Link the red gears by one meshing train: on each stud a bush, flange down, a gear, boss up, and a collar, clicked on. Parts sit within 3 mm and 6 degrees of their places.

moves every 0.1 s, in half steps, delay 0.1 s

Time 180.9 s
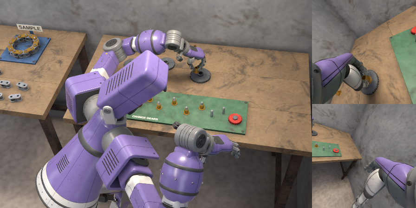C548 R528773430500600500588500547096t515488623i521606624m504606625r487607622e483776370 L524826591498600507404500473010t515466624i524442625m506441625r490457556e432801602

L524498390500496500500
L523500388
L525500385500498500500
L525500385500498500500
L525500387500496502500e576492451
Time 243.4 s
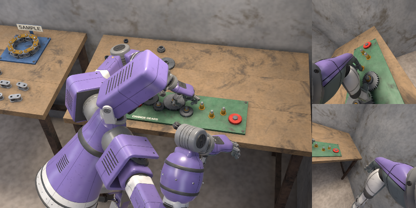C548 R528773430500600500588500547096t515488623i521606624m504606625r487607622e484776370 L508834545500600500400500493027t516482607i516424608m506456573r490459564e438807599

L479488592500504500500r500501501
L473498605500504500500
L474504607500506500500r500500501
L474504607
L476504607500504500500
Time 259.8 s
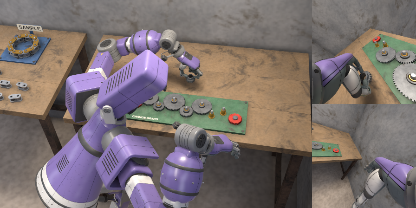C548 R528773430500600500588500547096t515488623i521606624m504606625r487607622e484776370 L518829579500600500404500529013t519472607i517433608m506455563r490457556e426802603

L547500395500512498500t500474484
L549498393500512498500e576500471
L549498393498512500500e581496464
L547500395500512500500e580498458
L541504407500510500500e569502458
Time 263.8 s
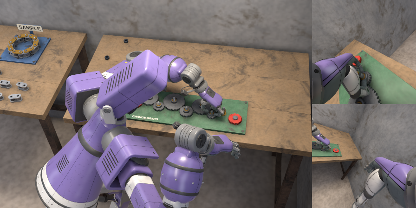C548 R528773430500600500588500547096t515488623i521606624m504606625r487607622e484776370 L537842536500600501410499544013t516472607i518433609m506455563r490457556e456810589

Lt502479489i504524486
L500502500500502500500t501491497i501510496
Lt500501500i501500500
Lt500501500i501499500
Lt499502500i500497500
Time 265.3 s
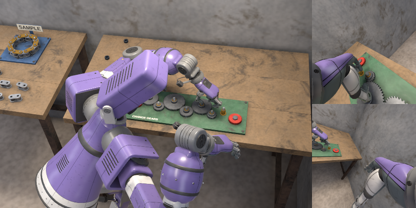C548 R528773430500600500588500547096t515488623i521606624m504606625r487607622e484776370 L531832541501600500410500544026t516482607i516425608m506457574r490460565e451805593

L419500575
L418502571
L416504569
L411504566
L411504564
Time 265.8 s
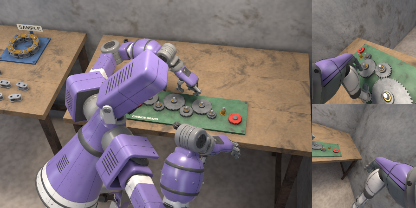C548 R528773430500600500588500547096t515488623i521606624m504606625r487607622e484776370 L510832560501600500410501544026t516482607i516425608m506457574r490460566e425804603

L408502563
L406504561
L403504559
L405504555
L402502551
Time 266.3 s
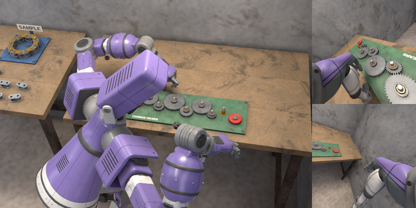C548 R528773430500600500588500547096t515488623i521606624m504606625r487607622e484776370 L486833575501600500410501544026t516482607i516425608m506457574r490460566e394798602

L403502547
L399504546e402448448
L398504544e409458442
L400502540
L397504538
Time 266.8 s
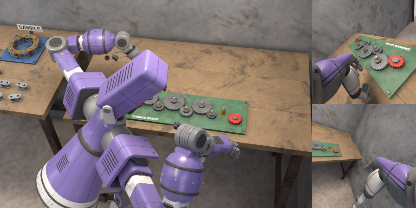C548 R528773430500600500588500547096t515488623i521606624m504606625r487607622e484776370 L461834587501600500410501544026t516482607i516425608m506457574r490460566e367785590

L395504535
L392504531500500502500
L391502527
L393504525
L395508524
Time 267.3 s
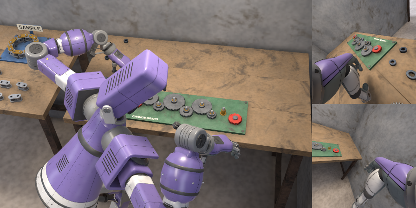C548 R528773430500600500588500547096t515488623i521606624m504606625r487607622e484776370 L434834595501600500410501544026t516482607i516425608m506457574r490460566e350779572

L400516519
L419526514e476512460
L439532510
L468528504
L488518502
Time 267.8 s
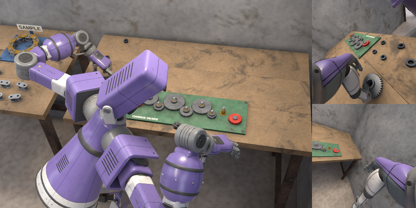C548 R528773430500600500588500547096t515488623i521606624m504606625r487607622e484776370 L411839599501600500410501544026t516482607i516425608m506457574r490460566e342780560

hold
hold
hold
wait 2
L500514500500498500500t500499500i500501500
L500526500500494500500t501494499i501506499m500500499r500500499
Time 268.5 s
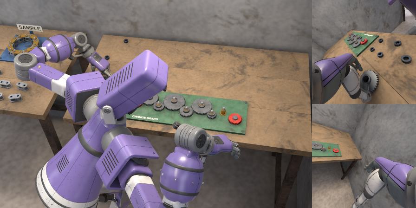C548 R528773430500600500588500547096t515488623i521606624m504606625r487607622e484776370 L409841599500600500410500544026t516482607i516425608m506457574r490460566e342781559

L502528500500494500500t501498500i500502500m500500501r500500501
L500520500500496500500t501495499i501505499m500499500r500500499
L500512500500498500500t501489497i502510496m500500497r500499498
Lt500502500i500501500m500499500r500500501
Lt500503501i499496502m500500501r500500501
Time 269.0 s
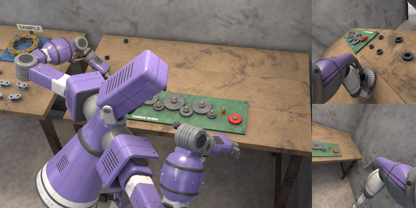C548 R528773430500600500588500547096t515488623i521606624m504606625r487607622e484776370 L409847599500600500409500541016t517475606i518432606m506456573r490460565e342781559

Lt499505501
Lt500500501i500502501
Lt501493500i501509500
Lt501492500i501504499
Lt501492497i501507497m500500499r500500499
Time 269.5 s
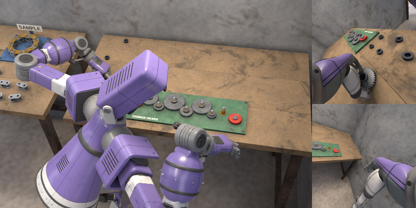C548 R528773430500600500588500547096t515488623i521606624m504606625r487607622e484776370 L410847599500600500409500540017t517477607i517432608m506456574r490460566e342781559

Lt501483493i503515491m500500497r500500497
Lt503475487i505524485
Lt503474487i506525484m500500497r500500497
L500494500t503473485i506527483m500500497r500500497
L500488500m500500497
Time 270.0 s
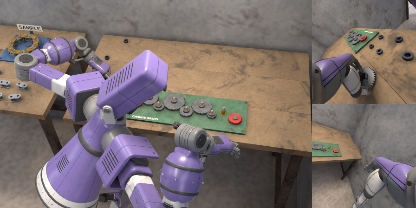C548 R528773430500600500588500547096t515488623i521606624m504606625r487607622e484776370 L410847599500600500409500540013t518472607i517433608m506456571r490460563e342781559

L500474500i506527482m500500497r500500497
L502460498m500500497r500499497
L511446494
L526436489t501474484m500500497r500499498
L555442477500498500500
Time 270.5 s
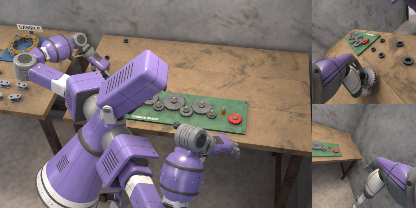C548 R528773430500600500588500547096t515488623i521606624m504606625r487607622e484776370 L410839599500600500409500540012t519471607i517432608m506456566r490459558e342780558

L583456464m500500497r500499498
L602476456
L605490453500498500500
L607496453
L607498453500498498500
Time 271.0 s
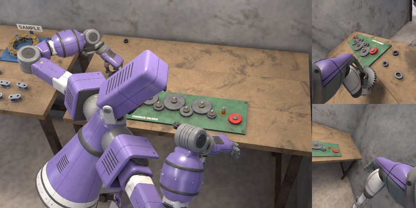C548 R528773430500600500588500547096t515488623i521606624m504606625r487607622e484776370 L431830591499600500408499539012t519471607i517432608m506456563r490458556e347776566

L607498453500498498500
L607498453500498498500
L609498453500498498500
L609498454500498498500
L607498455500496498500
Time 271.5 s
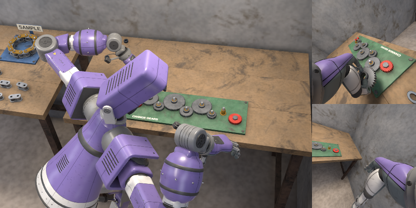C548 R528773430500600500588500547096t515488623i521606624m504606625r487607622e484776370 L458830579499600500407499538012t519471607i517432608m506456563r490458556e364779586

L611498452
L607498455e641598554
L607496453500498498500e647582535
L607496453e650564516
L607498451500498500500e645552503
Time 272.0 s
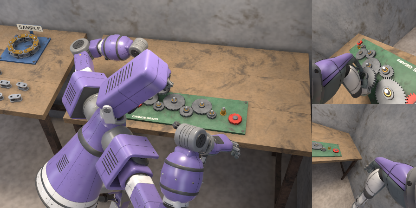C548 R528772430500600500588500547096t515488623i521606624m504606625r487607622e484776370 L486830567500600500407500536012t519471607i517432608m506456563r490458556e397801603

L607498453
L609498453502498498500
L607498453502498498500
L607498453
L609498453500498500500
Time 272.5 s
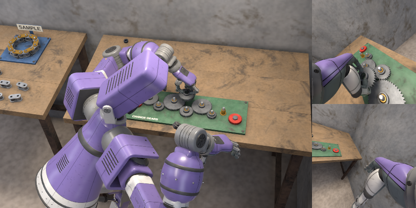C548 R528773430500600500588500547096t515488623i521606624m504606625r487607622e484776370 L513830556500600500406500534012t519471607i517432608m506456563r490458556e432811600

L607498453
L607498453500498498500t500474484i506528481m500499500r500499500
L603500456502498498500e585486445
L589502463502498498500e570484450
L570504470e551488458
